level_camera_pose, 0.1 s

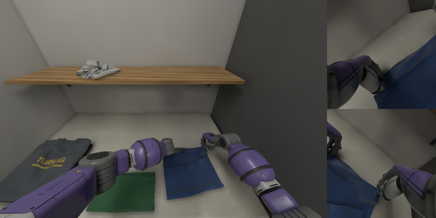R 263 587 443, -1 100 8, -18 -8 98, 0, tips 16 44 122, 24 58 126, 4 55 125, -12 50 122. L 32 636 439, 0 100 3, 0 3 -100, 11, tips 16 -37 123, 20 -62 124, 4 -64 124, -13 -60 122. Base. Head 0 34. Camera 1452, 0 56 83, 100 0 0
R566647361499600508482492598000t500500500i500500500m500500500r500500500 L508659360500600503500503400011t500500500i500500500m500500500r500500500 B500500500 E500500

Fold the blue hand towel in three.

Rt502524488i496481492m501492497 L508659359500600503500503400002t501493497i500506499m500504500r500501500
